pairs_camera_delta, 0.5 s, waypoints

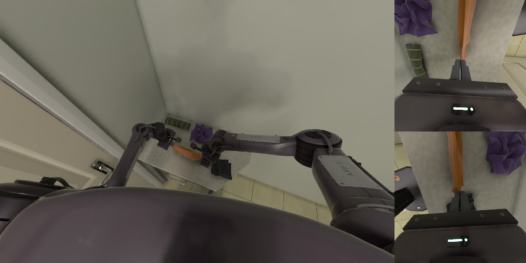R 48 155 762, -6 31 95, 40 -86 31, 2. L -155 78 811, 13 39 91, -40 86 -31, 3. Base. Head 9 57. Camera 1637, 0 -54 -84

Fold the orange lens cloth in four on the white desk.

R: position x=+3 y=-13 z=+0 rotation rx=+7.9 ry=+5.1 rz=+0.6 grip=-1 | L: position x=+9 y=-24 z=+7 rotation rx=+7.8 ry=+5.4 rz=+0.9 grip=-3 | base forward=+0 left=+0 turn_left=+0.0
